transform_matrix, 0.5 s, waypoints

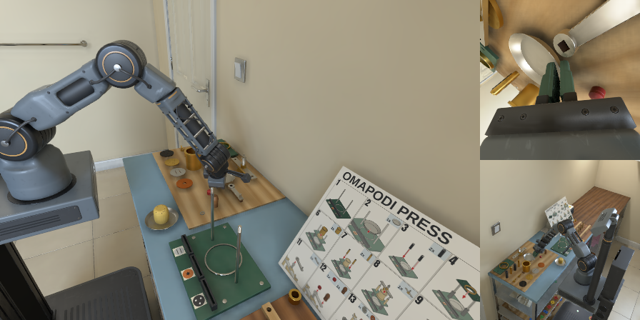R 572 -70 30, 29 44 -85, -46 -71 -53, 6. Base. Camera 251 -761 557, 44 75 -49, 88 -48 5
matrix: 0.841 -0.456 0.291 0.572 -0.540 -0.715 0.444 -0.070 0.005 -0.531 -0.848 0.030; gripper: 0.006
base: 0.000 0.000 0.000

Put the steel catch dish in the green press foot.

matrix: 0.842 -0.455 0.291 0.567 -0.540 -0.716 0.444 -0.080 0.006 -0.530 -0.848 0.134; gripper: 0.000
